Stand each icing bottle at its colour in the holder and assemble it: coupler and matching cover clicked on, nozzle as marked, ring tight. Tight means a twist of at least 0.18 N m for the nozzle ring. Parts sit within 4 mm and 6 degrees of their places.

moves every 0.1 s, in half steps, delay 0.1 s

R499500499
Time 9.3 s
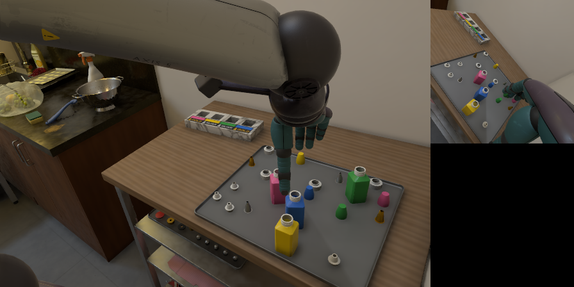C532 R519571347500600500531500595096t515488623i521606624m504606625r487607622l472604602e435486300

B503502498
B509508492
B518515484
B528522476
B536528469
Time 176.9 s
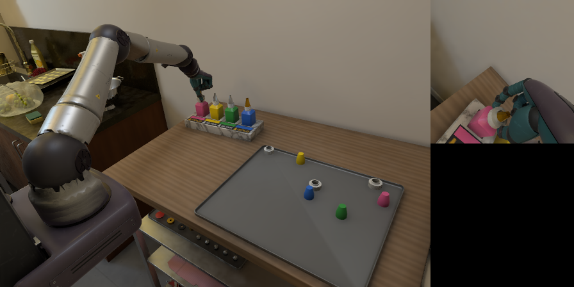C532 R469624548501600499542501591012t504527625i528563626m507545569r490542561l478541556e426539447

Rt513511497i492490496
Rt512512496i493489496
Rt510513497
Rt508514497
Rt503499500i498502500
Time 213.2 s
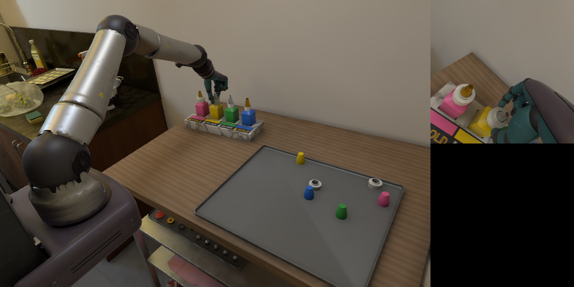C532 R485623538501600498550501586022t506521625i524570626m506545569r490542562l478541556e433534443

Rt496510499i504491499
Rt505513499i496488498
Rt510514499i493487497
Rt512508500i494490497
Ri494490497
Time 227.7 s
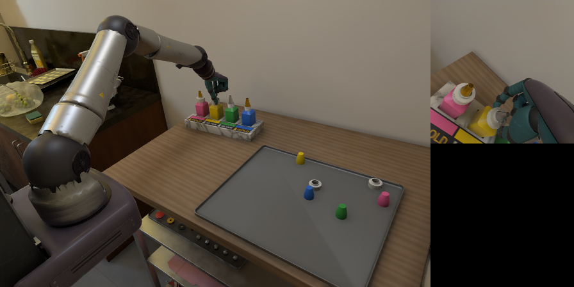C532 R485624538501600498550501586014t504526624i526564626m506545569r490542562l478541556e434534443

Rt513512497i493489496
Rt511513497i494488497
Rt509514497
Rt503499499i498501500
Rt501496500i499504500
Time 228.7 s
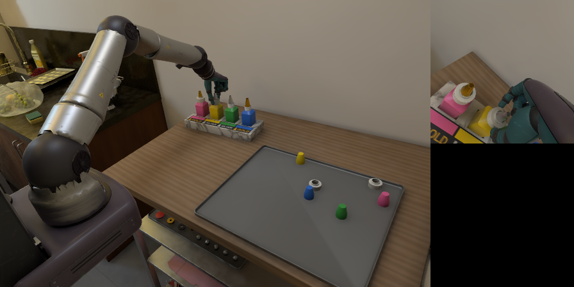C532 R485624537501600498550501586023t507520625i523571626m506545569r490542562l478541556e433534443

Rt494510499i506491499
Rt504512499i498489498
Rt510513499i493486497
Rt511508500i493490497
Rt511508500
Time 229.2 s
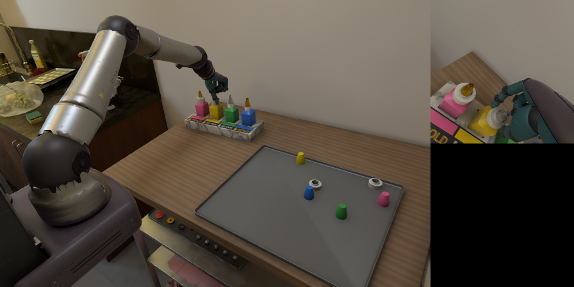C532 R485624537501600498550501586008t499530624i531561626m506545569r490542562l478541556e433534443

Rt511508499i493491496
Rt512508498i493491496
Rt513509497i492491496
Rt513510497i492490496
Rt513511497i492489496
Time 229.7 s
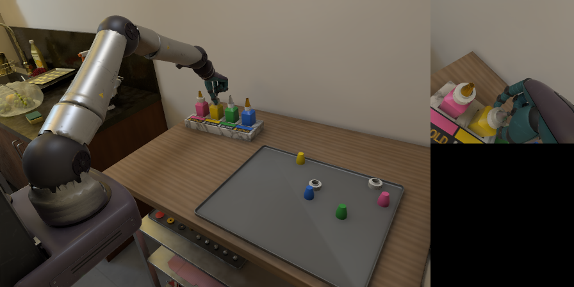C532 R485624538501600498550501586015t505525624i524565626m506545569r490542562l478541556e433534443

Rt512513497i494488497
Rt510514497
Rt504500500i497501500
Rt502497500i499503500
Rt501496499i499504499
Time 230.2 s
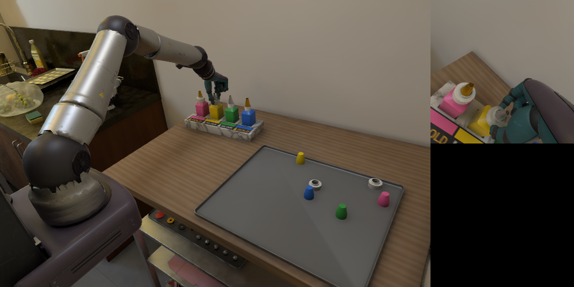C532 R485624537501600498550501586019t516522625i515568626m506545569r490542562l478541556e433534443

R500500497t497497499i502503499
Rt490500500i509501500
Rt483504500i515496500
Rt483508500i516493500
Rt490509500i509492500
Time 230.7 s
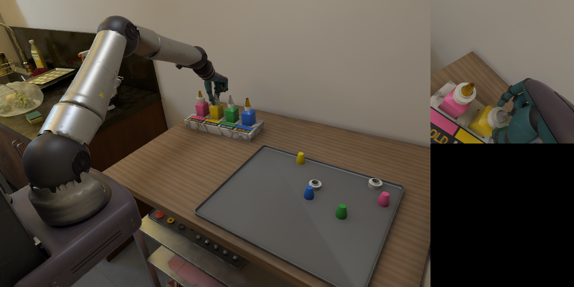C532 R485624538501600498550501586021t503521624i527569625m506545569r490542562l478541556e433534443

Rt500511500i500490499
Rt508513499i494487497
Rt510512499i493487497
Rt511508499i494490497
Rt511507499i494491497
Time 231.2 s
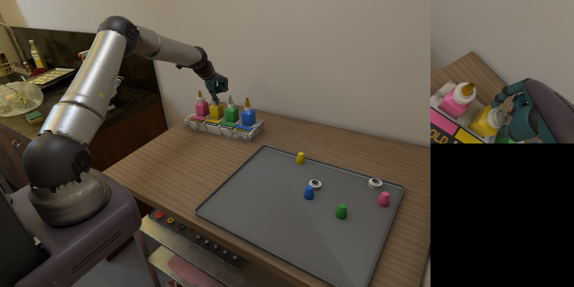C532 R485624538501600498550501586008t499531624i531561625m506545569r490542562l478541556e433534443

Rt512507499i493491497
Rt512508498i492491496
Rt513509498i492491496
Rt513511497i492490496
Rt512512497i493489497
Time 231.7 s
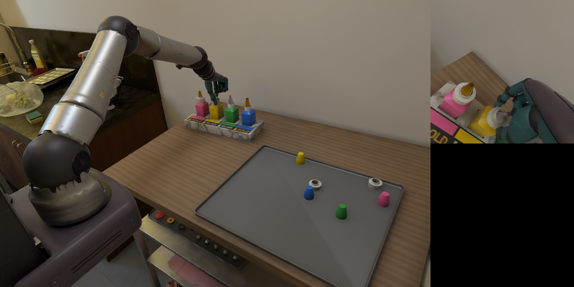C532 R485624538501600498550501586016t507525625i523565626m506545569r490542562l478541556e434534443

Rt511513497i495488497
hold
Rt503499499i498502499
Rt501496499i498505499
Rt499496499i499504499
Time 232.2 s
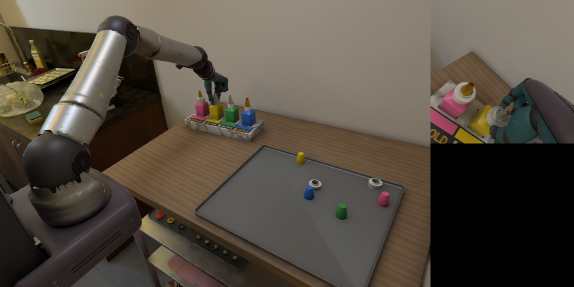C532 R485624537501600498550501586020t516522624i515568626m506545569r490542562l478541556e433534443

Rt493498500i506502500
Rt486502500i513498500
Rt483507500i517494500
Rt487509500i512492500
Rt496510500i504491500
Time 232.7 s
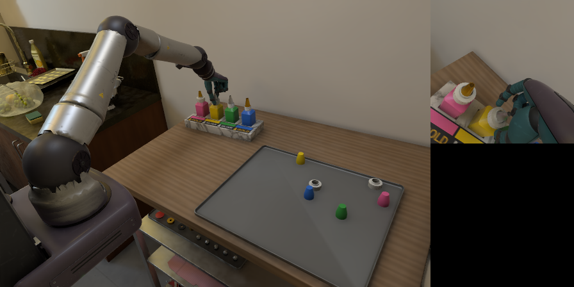C532 R485624538501600498550501586019t500523624i530568625m506545569r490542562l478541556e433534443

Rt505512499i496488498
Rt509513499i493487497
Rt511508500i494490497
Ri494491497
Rt511507499i493491497
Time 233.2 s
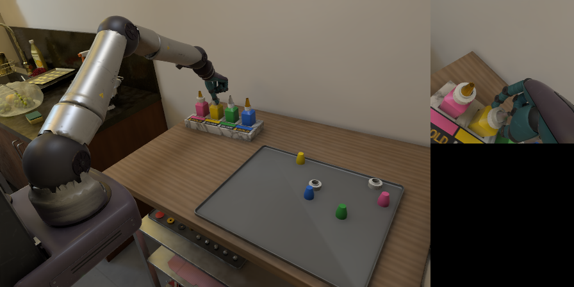C532 R485624538501600498550501586009t500530624i530561625m506545569r490542562l478541556e433534443

Rt512508498i492491496
Rt513509497i492491496
Rt513510497i492490496
Rt512511497i493489496
Rt511513497i494488497
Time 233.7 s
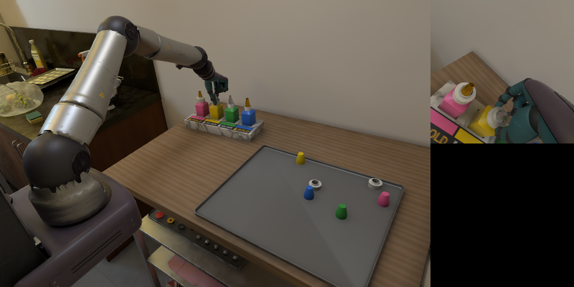C532 R485624537501600498550501586016t509524624i521566626m506545569r490542562l478541556e434534443

Rt509514497
Rt504500500i498501500
Rt502497500i499504500
R500498497t501496500i500505500
Rt496497499i503503499
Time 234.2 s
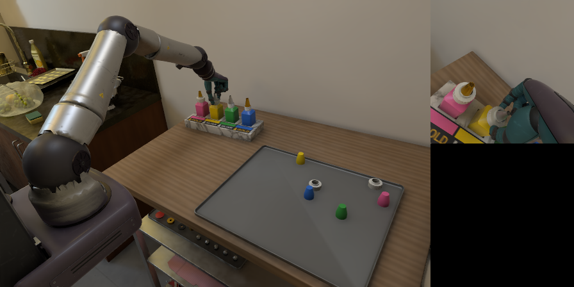C532 R485624537501600498550501586021t516521625i515570626m506545569r490542562l478541556e433534443

Rt488500499i510500499
Rt483505500i516495500
Rt484508500i516493500
Rt492509500i508491500
Rt502511500i499489499
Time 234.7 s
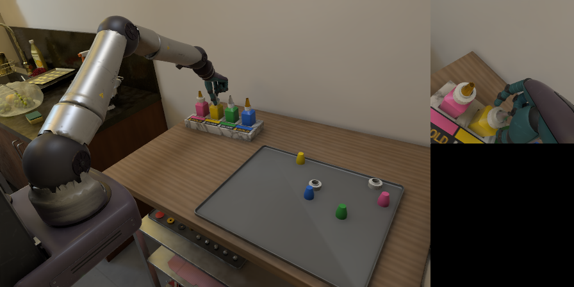C532 R485624537501600498550501586016t498525624i532566625m506545569r490542562l478541556e433534443

Rt508513499i493487497
Rt511509500i493489497
Ri493490497
Rt511507499i493491497
Rt511508498i493491496
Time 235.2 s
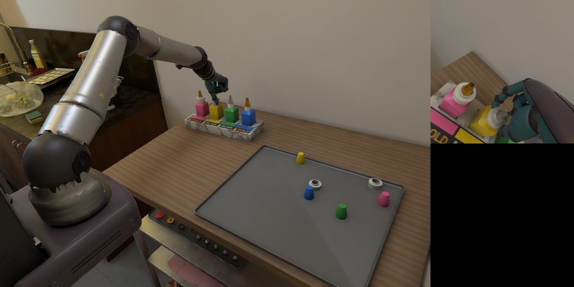C532 R485624537501600498550501586010t501529625i530562626m506545569r490542562l478541556e434534443

Rt512509498i493490496
Rt512509497i493490496
Rt512510497i493490496
Rt511512497i493489496
Rt510513497
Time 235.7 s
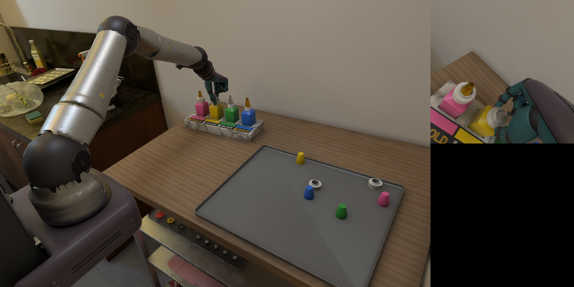C532 R485624537501600498550501586017t510524624i521566626m506545569r490542562l478541556e434534443

Rt503500500i496501500
Rt501498499i498503500
Rt500496499i499505500
R500498497t498497500i502503500
Rt492499500i508501500
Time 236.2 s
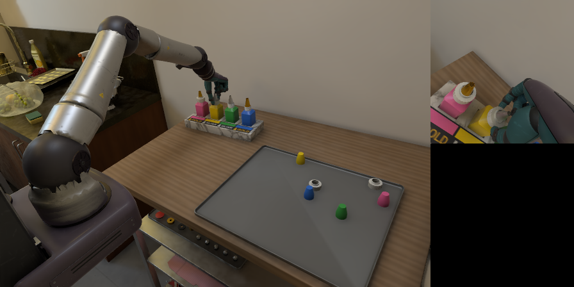C532 R485624537501600498550501586022t514521624i516571625m506545569r490542562l478541556e433534443

Rt486503500i513496500
Rt485507500i514493500
Rt490508500i509492500
Rt499510500i501491499
Rt507513499i495488497
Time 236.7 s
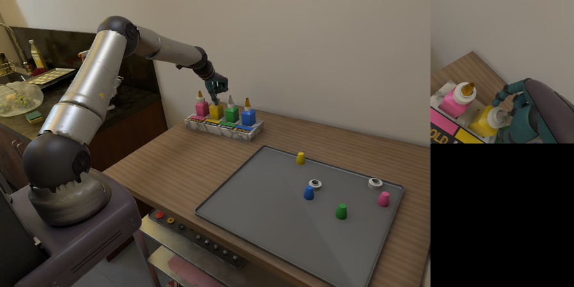C532 R485624537501600498550501586014t497526624i533564626m506545569r490542562l478541556e433535443

Rt510513499i493487497
Rt511508500i494490497
hold
hold
Ri495490497
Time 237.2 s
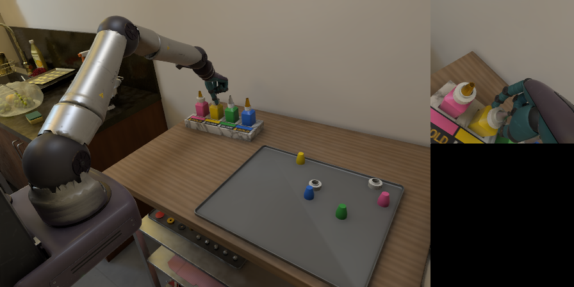C532 R485624537501600498550501586010t501529625i530562626m506545569r490542562l478541556e433534443

Rt509509499i494490497
hold
hold
Rt509510498i495490496
hold
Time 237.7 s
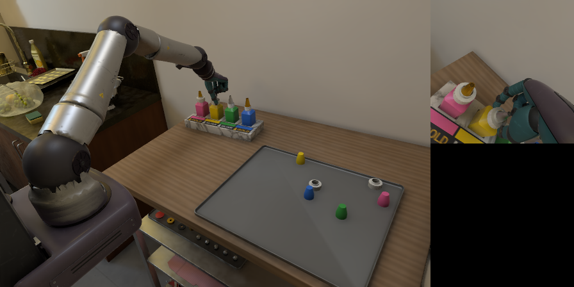C532 R485624538501600498550501586012t502528625i528563626m506545569r490542562l478541556e434534443

Rt505510498i497490496
Rt500504500i500497499
Rt496498500i503502500
Rt498497500i502504500
Rt503495500i498505500
